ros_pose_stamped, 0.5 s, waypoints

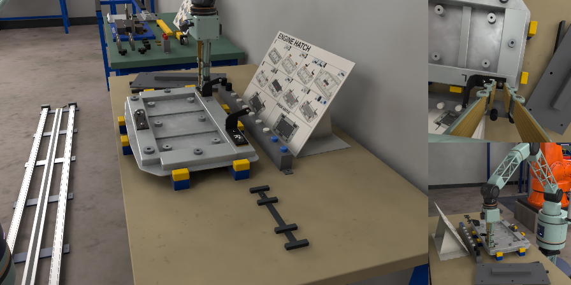R 801 434 92, -1 0 -100, 0 100 0, 22. Camera 468 -841 558, 24 84 -48, 96 -28 0
pose: {position: {x: 0.8006, y: 0.4339, z: 0.0921}, orientation: {x: 0.001, y: -1.000, z: 0.001, w: 0.004}}
gripper: {position: 0.0221}

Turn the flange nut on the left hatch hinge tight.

pose: {position: {x: 0.7915, y: 0.4346, z: 0.0921}, orientation: {x: 0.001, y: -1.000, z: 0.001, w: -0.001}}
